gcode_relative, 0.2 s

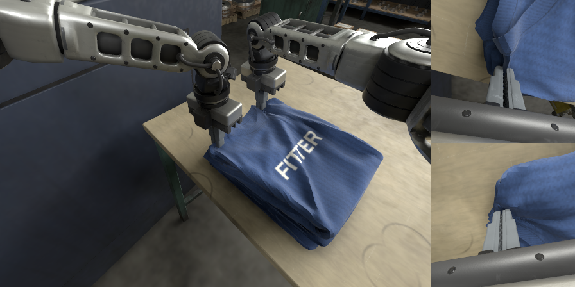R 607 -135 878, 5 -14 -99, -74 -67 6, 2. L 447 -5 893, -2 -9 -100, -66 -75 8, 3. Base. Head 0 49. Camera 118 0 1256, 66 0 -75, 0 -100 0

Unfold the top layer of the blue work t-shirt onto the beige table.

T1 G91 G1 X-0.1 Y0.1 Z7.2 A0.0 B0.0 C0.0 S1.4
T2 G91 G1 X0.4 Y-0.5 Z2.6 A0.0 B0.0 C0.0 S2.1
